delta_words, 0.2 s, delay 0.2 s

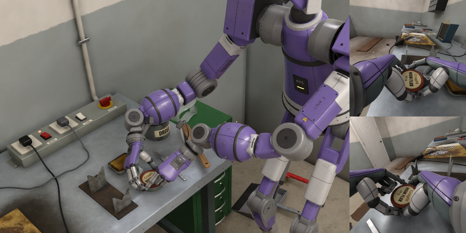R -147 1014 1106, 56 71 -44, -59 -3 -81, 68, tips 14 7 125, 23 91 125, 7 87 125, -10 41 57. L -130 1001 1100, -54 79 29, 50 2 86, 48, tips 14 -7 123, 14 -98 126, 6 -44 69, -10 -41 62. Camera 1031, -4 57 82, 100 7 0

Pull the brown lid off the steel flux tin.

R right 2 down 1 away 1 tipaway 0 close 15t504533495i500478499m498479496r500501499 L left 2 up 2 near 2 tipaway 3 tipright 1 close 16t502483497i501520502m500500498r500500499
